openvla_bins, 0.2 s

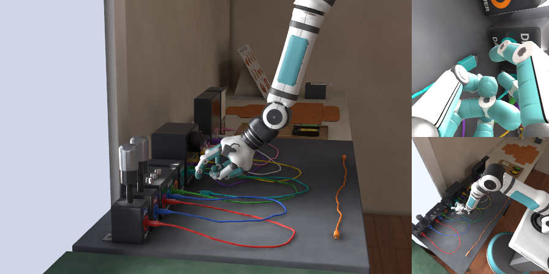R 8 113 1712, -69 67 28, -3 -42 91, 28, tips 0 14 125, 31 -10 147, 19 27 147, 16 -11 103, 22 8 79. Base. Camera 519, 0 -98 -21

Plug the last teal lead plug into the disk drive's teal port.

134 127 128 129 129 127 63 128 128 128 128 128 128 128 128 128 128 128 128 128 128 128 128 128 128
